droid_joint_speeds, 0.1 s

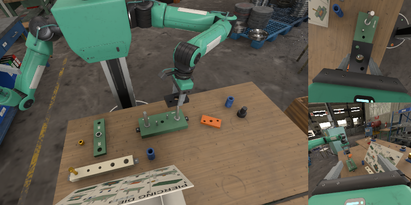R joints 27 38 16 122 -74 81 -24, 501 -272 418, 37 91 -16, 93 -38 2, 110. L joints 76 63 -73 116 -90 90 -35, 516 294 196, 1 -13 -99, -100 -6 0, 56. Torso joints 696. Base. Camera 963 132 697, -67 9 -74, 21 97 -8

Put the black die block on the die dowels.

[0.00, 0.00, 0.00, 0.00, 0.00, 0.00, 0.00, 0.00, -0.15, -0.31, -0.11, 0.09, -0.25, -0.10, 0.28, 0.58, 0.000, 0.000, 0.000, 0.00]
